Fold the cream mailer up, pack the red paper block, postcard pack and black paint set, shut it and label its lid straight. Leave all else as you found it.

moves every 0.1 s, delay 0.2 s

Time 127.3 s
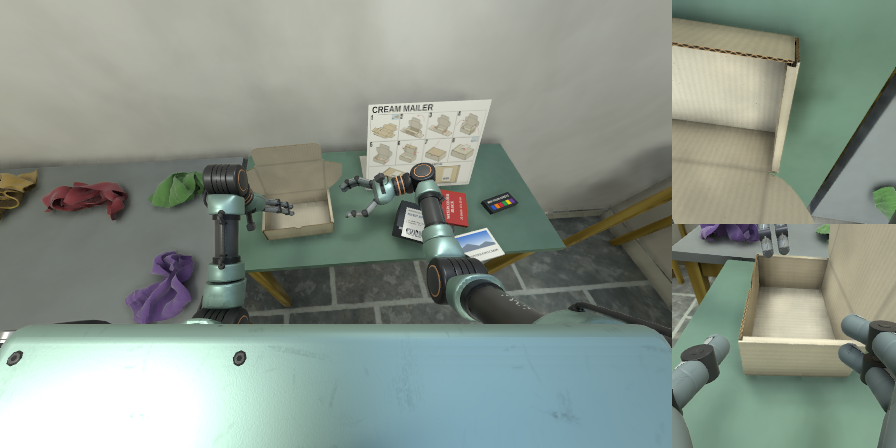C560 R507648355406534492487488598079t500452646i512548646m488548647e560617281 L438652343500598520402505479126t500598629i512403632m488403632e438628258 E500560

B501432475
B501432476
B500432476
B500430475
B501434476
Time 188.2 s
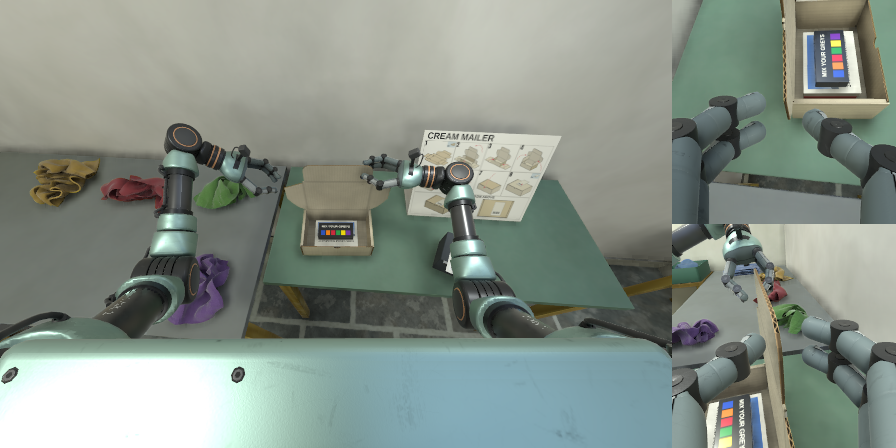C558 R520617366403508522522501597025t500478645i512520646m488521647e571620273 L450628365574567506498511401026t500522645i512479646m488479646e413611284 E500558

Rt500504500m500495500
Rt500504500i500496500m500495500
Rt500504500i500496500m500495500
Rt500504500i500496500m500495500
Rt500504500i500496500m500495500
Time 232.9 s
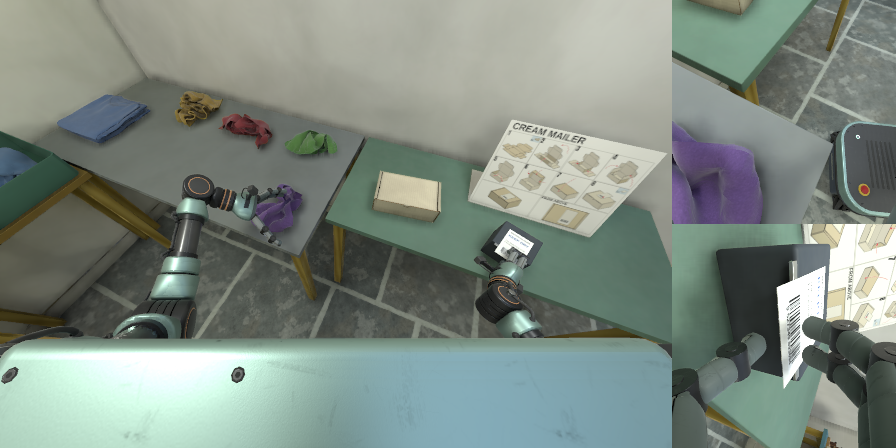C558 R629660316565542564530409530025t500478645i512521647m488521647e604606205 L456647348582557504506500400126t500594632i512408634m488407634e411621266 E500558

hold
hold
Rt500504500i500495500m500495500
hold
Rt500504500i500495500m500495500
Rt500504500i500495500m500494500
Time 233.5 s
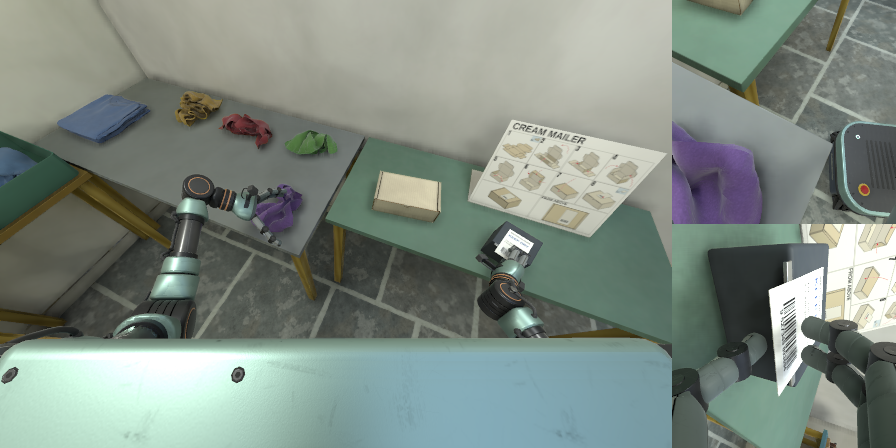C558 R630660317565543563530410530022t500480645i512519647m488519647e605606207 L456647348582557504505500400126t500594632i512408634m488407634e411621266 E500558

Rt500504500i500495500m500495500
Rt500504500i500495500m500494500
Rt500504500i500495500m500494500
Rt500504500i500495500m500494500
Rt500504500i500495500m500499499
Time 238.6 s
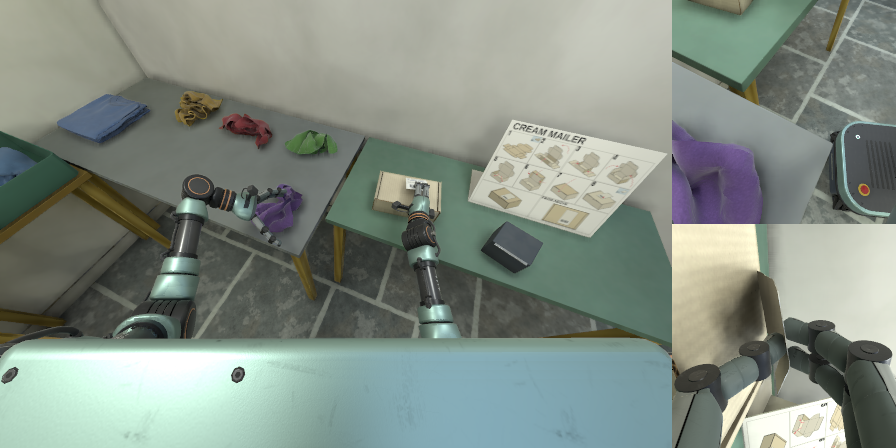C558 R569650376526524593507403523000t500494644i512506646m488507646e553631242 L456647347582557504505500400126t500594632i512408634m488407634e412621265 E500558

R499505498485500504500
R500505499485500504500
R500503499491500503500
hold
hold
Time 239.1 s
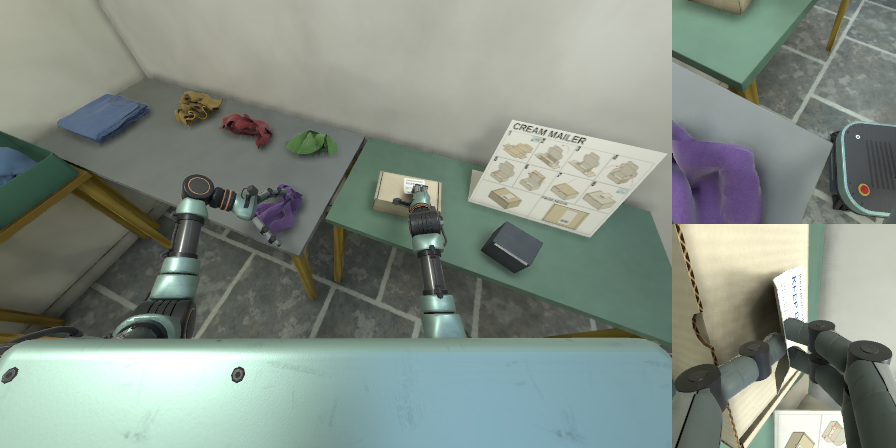C558 R568655375523552582514415550000t500494644i512506646m488507646e554630247 L456647347582557504505500400126t500594632i512408634m488407634e412621265 E500558

hold
R500498499500502500500
R499499500500504500500
R497499500500505500500
R497499500500505500500
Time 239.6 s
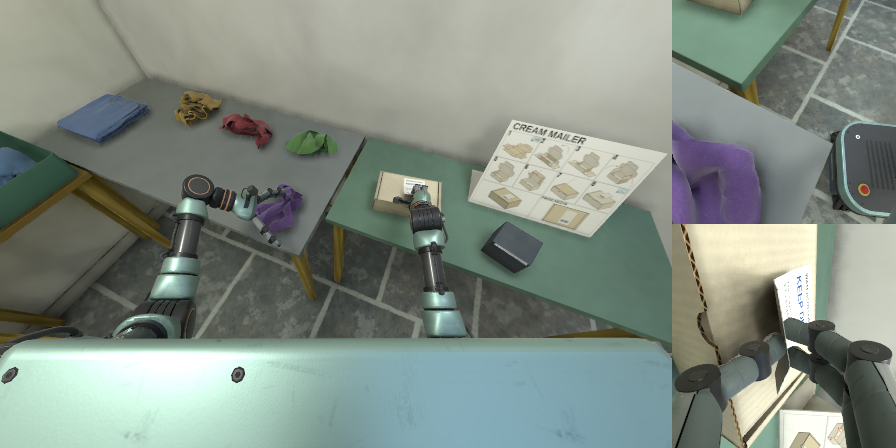C558 R568655374523554581516416552000t500494644i512506646m488507646e554630248 L456647347582557504505500400126t500594632i512408634m488407634e412621265 E500558

hold
hold
hold
hold
hold
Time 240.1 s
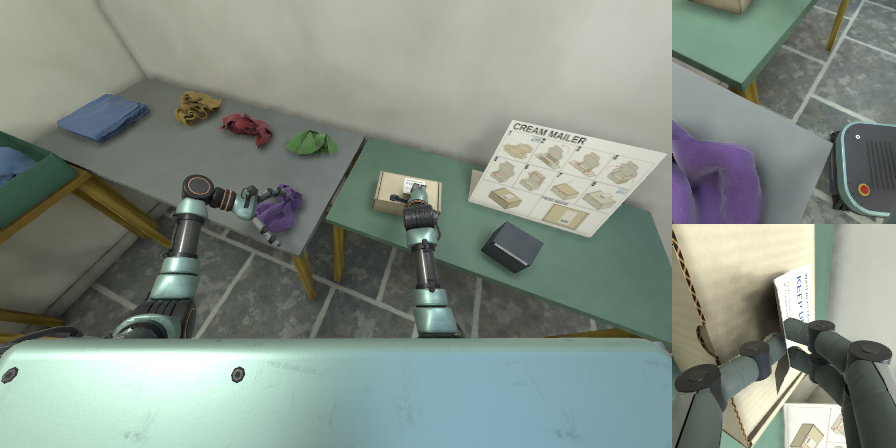C558 R567655375528554579519416551000t500494644i512506646m488507646e550630249 L456647347582557504505500400126t500594632i512408634m488407634e412621265 E500558

hold
R501500499
hold
hold
hold
Rt500499500i500505499m500505499
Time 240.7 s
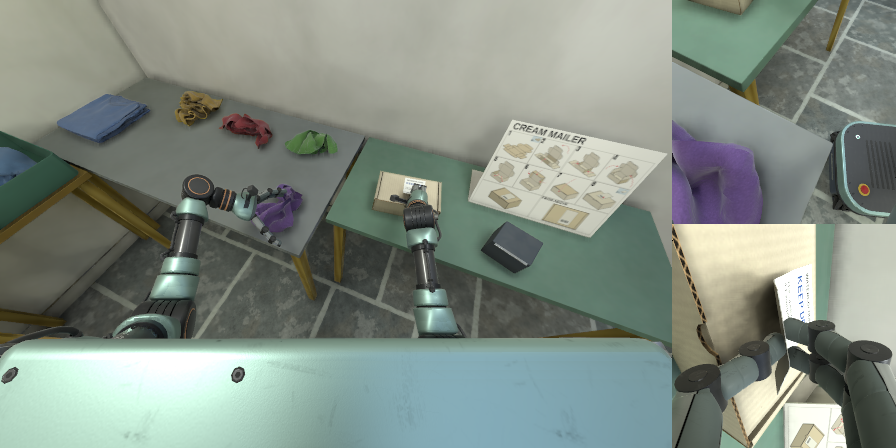C558 R567655375528554579519416551000t500494644i512506646m488507646e550630249 L456647347582557504505500400126t500594632i512408634m488407634e412621265 E500558

Rt500501500
Rt500500501i500505499m500505499
Rt500500501i500505499m500505499
Rt500499500i500507500m500507500
Rt500500499i500508501m500508501
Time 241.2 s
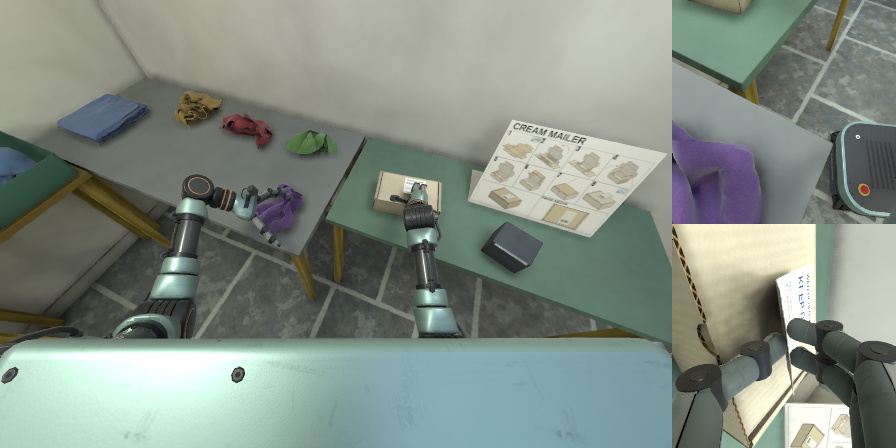C558 R567655375528554579519416551000t500494644i512511645m488512645e550630249 L456647347582557504505500400126t500594632i512408634m488407634e412621265 E500558

Ri500509502m500509502
hold
hold
Rm500502500
Ri500501500
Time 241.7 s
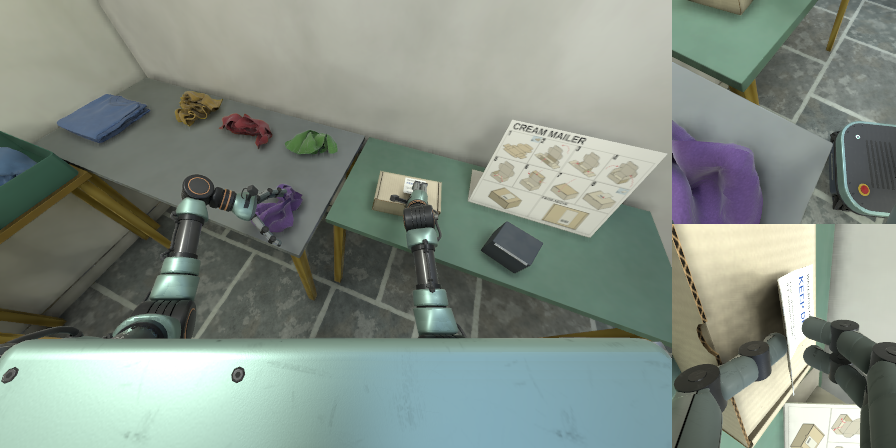C558 R567655375528554579519416551010t500494644i512521646m488522646e550630249 L456647347582557504505500400126t500594632i512408634m488407634e412621265 E500558

hold
R500499499499500500500
R501500499491501503500
R501501500483500506500
R501501501480500507500
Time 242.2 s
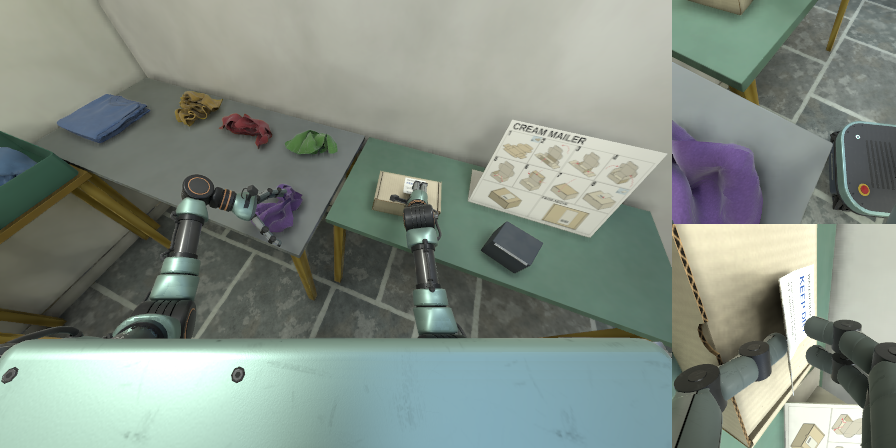C558 R567656374528557577519418553011t500494644i512522646m488523646e550630249 L456647347582557504505500400126t500594632i512408634m488407634e412621265 E500558

R501500501478500508500
R501500501479500508500
R501499501479500508500
R501499501478500508500
R501500502478500507500
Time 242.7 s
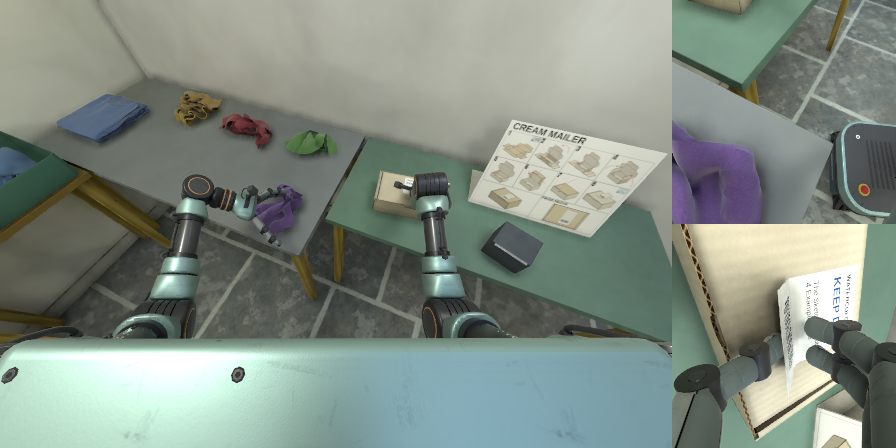C558 R567657375518585550529447580011t500494644i512522646m488523646e556625265 L456647347582557504506500400126t500594632i512408634m488407634e412621265 E500558

R501501502479500507500
R502501503479500508500
R502503503481500507500
R501504502484500505500
R501502499490500503500
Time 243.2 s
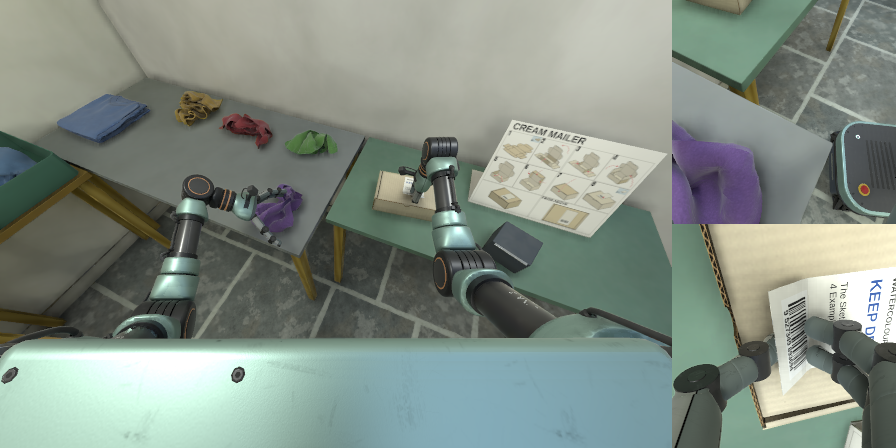C558 R568658375504599512534487593012t500494644i512522646m488523646e562612287 L456647347582557505506500400126t500594632i512408634m488407634e412621265 E500558

Rm500499500
R500504497i500498500m500498500
Rm500497500
Rt500492500i500497500m500496500
Ri500496500
Rt500494498m500496500
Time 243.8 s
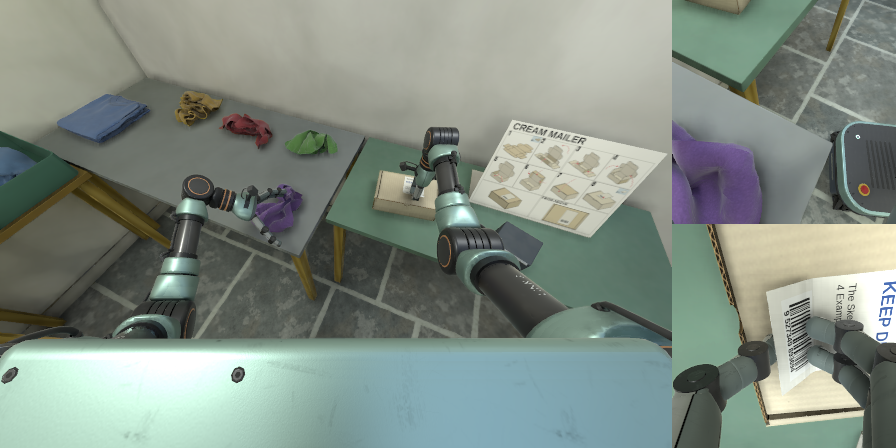C558 R568658376500600501534499594013t500493644i512523646m488524646e563604296 L456647347582557504505500400126t500594632i512408634m488407634e412621265 E500558

Rt500494498
Rt500494498i500502501m500502501
Rt500491501i500507502m500507502
Rt500487503i500511503m500511502
Rt500485503i500512502m500511502
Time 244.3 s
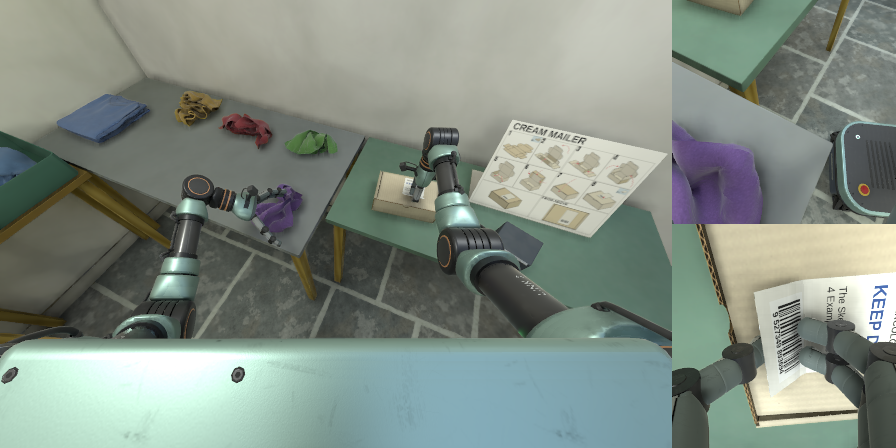C558 R568658376500600500534500594017t500484642i512518645m488519645e563604296 L456647347582557504505500400126t500594632i512408634m488407634e412621265 E500558

hold
hold
hold
hold
hold
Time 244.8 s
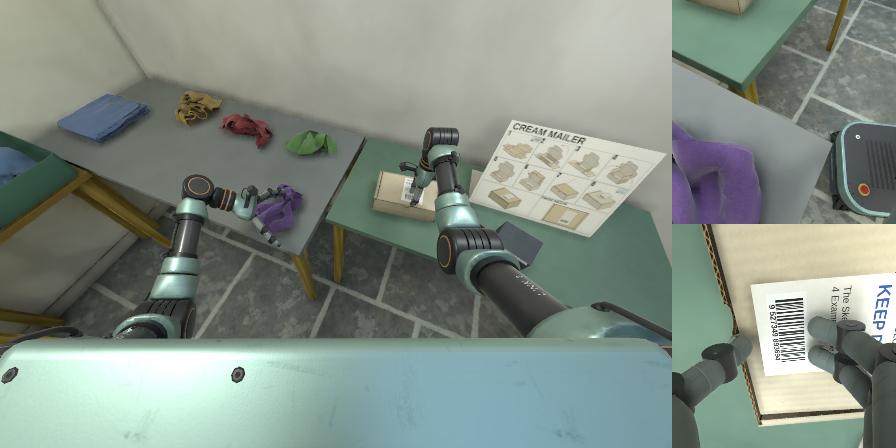C558 R568658376500600500534500594039t500468645i512525646m488525646e563604296 L456647347582557504505500400126t500594632i512408634m488407634e412621266 E500558

R501495499
R500487497501499502500
R498484491507497506500t500494500i500495499m500496499
R496488483511495509500i500494499m500495499
R495498481509495507500
R496509486504498503500t500497501i500498500m500498500
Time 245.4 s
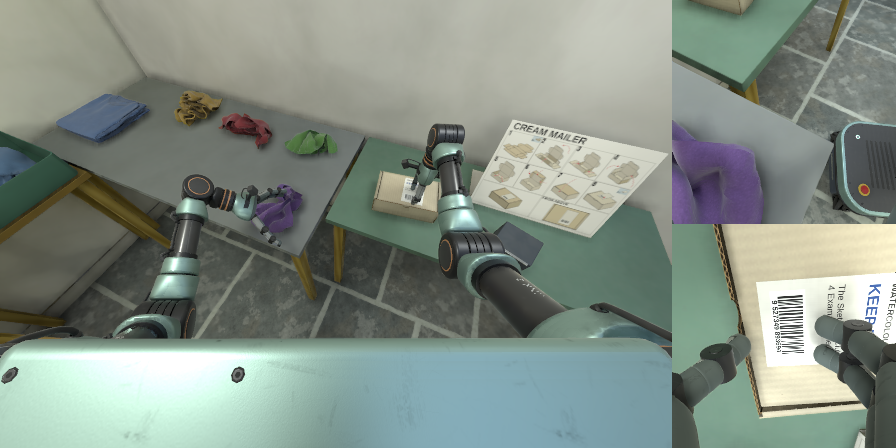C559 R567654374496600504532497595045t500467645i512529647m488529647e564607292 L456647347582557504505500400126t500594632i512408634m488407634e412621264 E500558

R498515493
R499516498
R500510499
R501502499
R502494503m500502502
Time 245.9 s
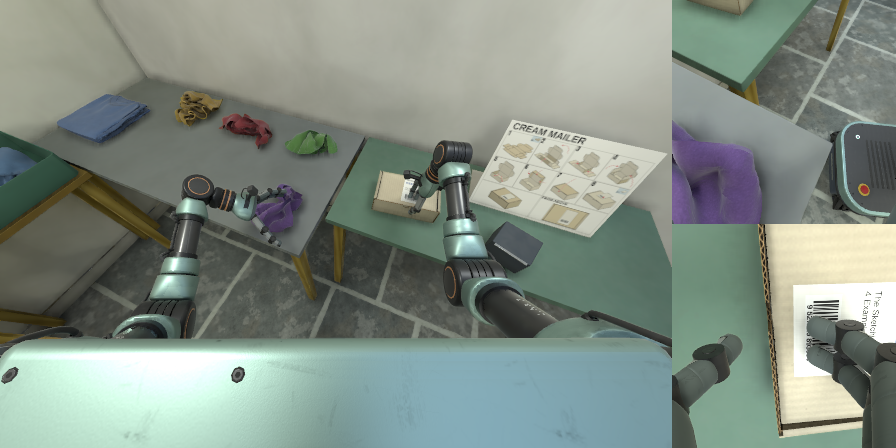C558 R565658369489599512529491595046t500461646i512524646m488524646e567615283 L456647347582557504506500400126t500594632i512408634m488407634e412621265 E500558

R504486510m500502502
R507487524m500501501
R510495535m500499500
R510500536m500499499
R509501530
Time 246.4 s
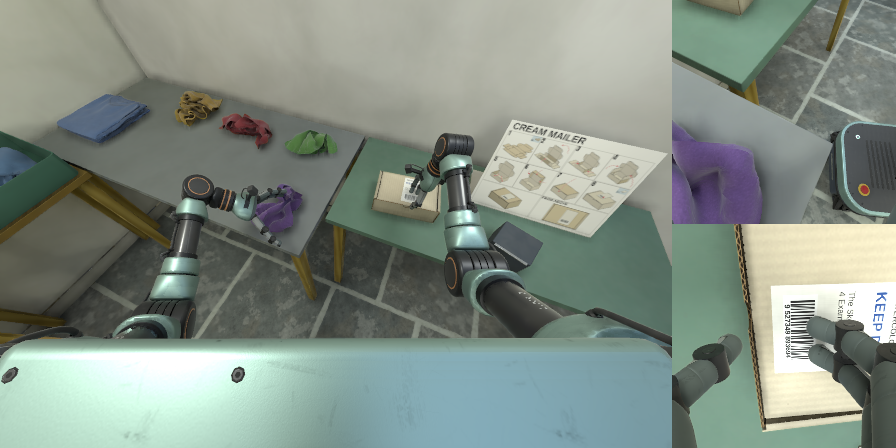C558 R567655375489599512529491595047t500461646i512524646m488526648e567610289 L456647347582557504506500400126t500594632i512408634m488407634e411621265 E500558

R507502525
R505507514
R502511504
R500508499
Rt500503500
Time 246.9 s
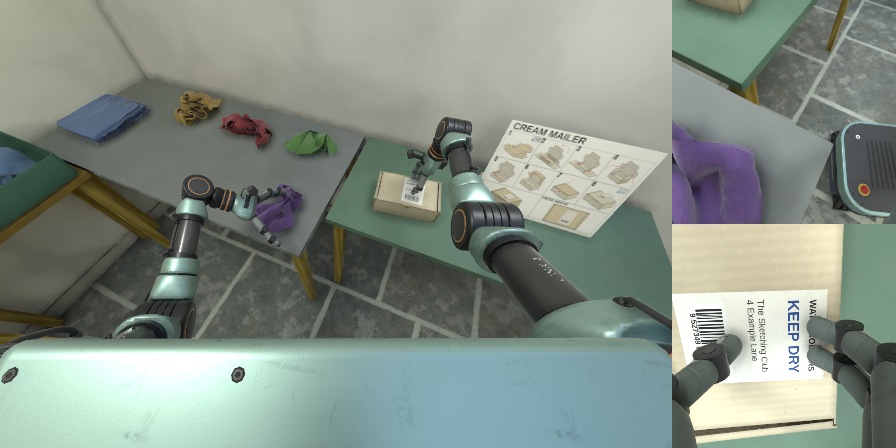C558 R571657390489599512529492595046t500461646i512524646m488525647e567592304 L456647347582557504506500400126t500594632i512408634m488407634e411621265 E500558

Rt500503500
Rt500503501
R500507498501500500500
Rt500504501
R501506499t500504501
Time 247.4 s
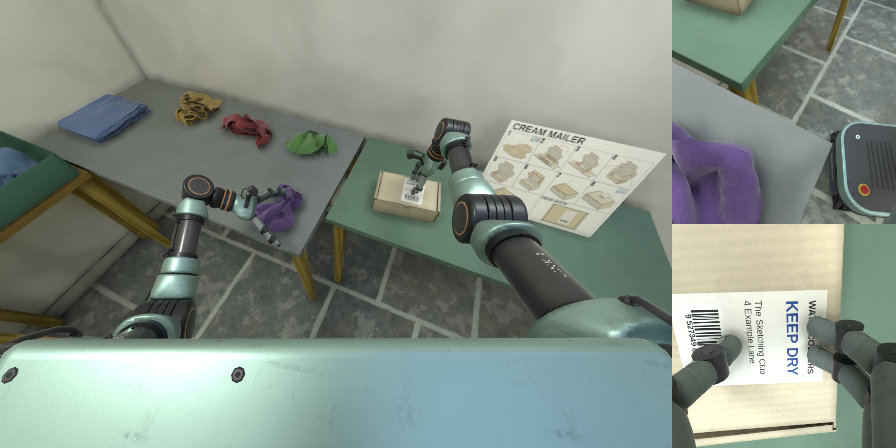C558 R571657391489599511528492596046t500461645i512524646m488525647e567589306 L456647348582557505505500400126t500594632i512408634m488407634e412621266 E500558

R501496499t500503501
R501484499
R501476493503501499500t500499500
R502475485505501499500t500498499
R502476480506500499500t500497499
R502478477506500499500
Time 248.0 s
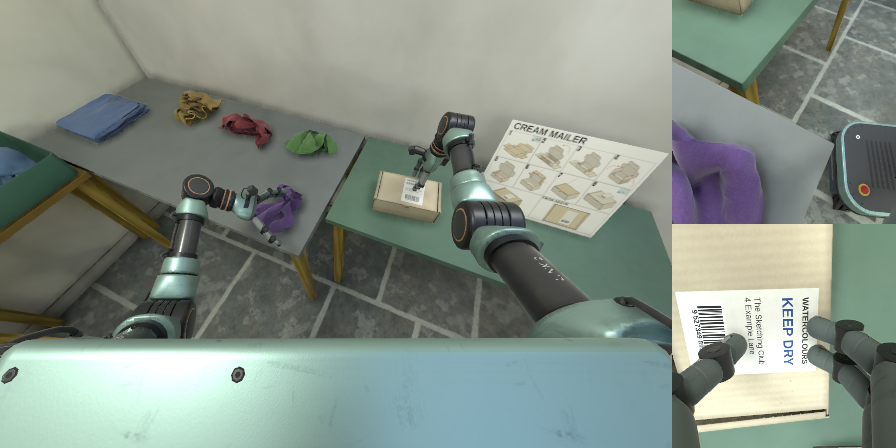C559 R571652389490599513529491595043t500464646i512524646m488525647e568594302 L456647347582557504505500400126t500594632i512408634m488407634e411621264 E500558

R503482473507501498500
R504484472508502498500
R504482467510502498500
R505478463511502497500
R504478461511501497500
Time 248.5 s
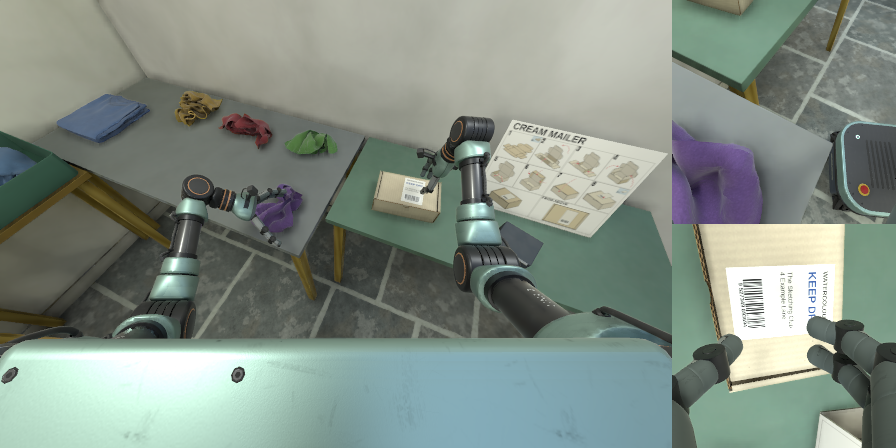C558 R573641377493596526530477593046t500461645i512524646m488525647e572611286 L456647347582557504505500400126t500594632i512408634m488407634e411621265 E500558

R504480466510501497500
R503486476507501498500
R501492489
hold
hold
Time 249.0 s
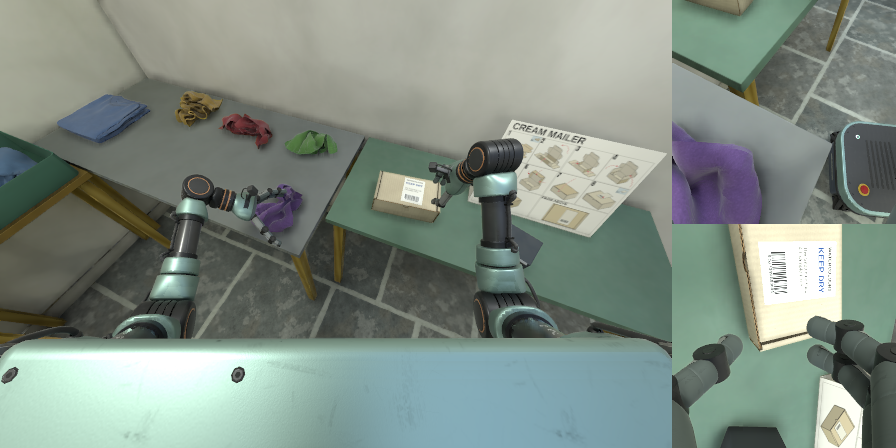C558 R575631360499590544531458586046t500461645i512524646m488525647e581620267 L456646347582557504505500400126t500594632i512408634m488407634e411621266 E500558

hold
hold
hold
hold
hold
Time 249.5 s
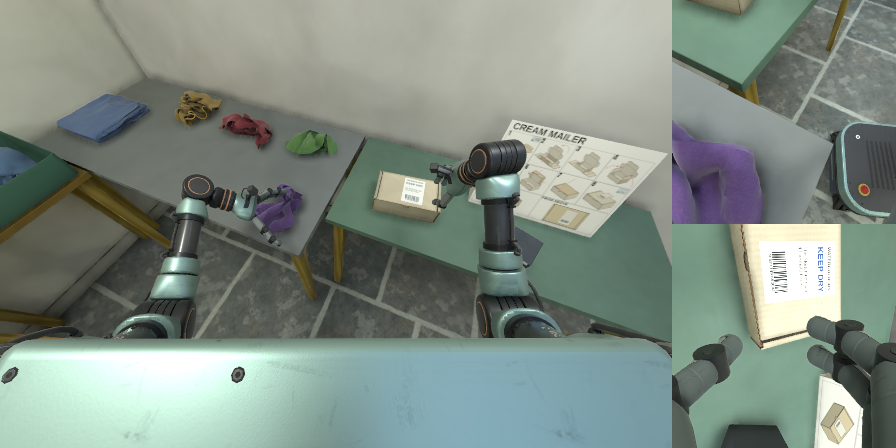C558 R575630359499590544531458586046t500461645i512524646m488525647e581620266 L456647347582557504505500400126t500594632i512408634m488407634e411621265 E500558

hold
hold
hold
hold
hold
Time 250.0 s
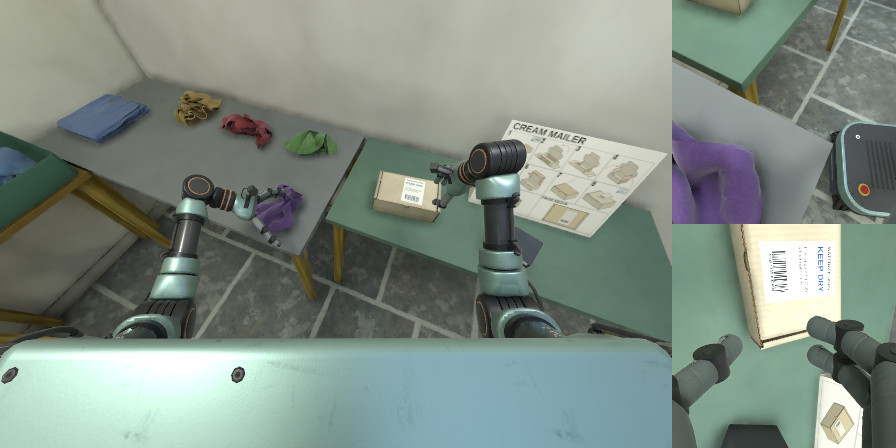C558 R575630359499590544531458586046t500461645i512524646m488525647e582620266 L456647347582557504505500400126t500594632i512408634m488407634e411621265 E500558

hold
hold
hold
hold
hold
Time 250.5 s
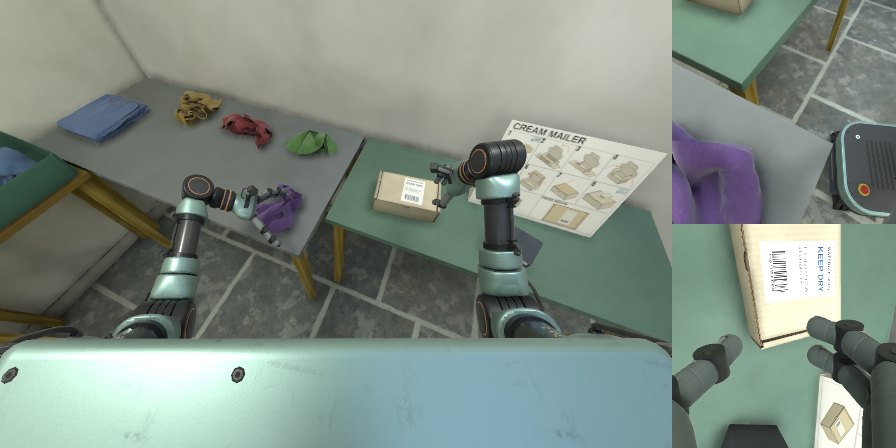C558 R575630359499590544531458586046t500461645i512524646m488525647e581620267 L456647347582557504505500400126t500594632i512408634m488407634e411621265 E500558

done
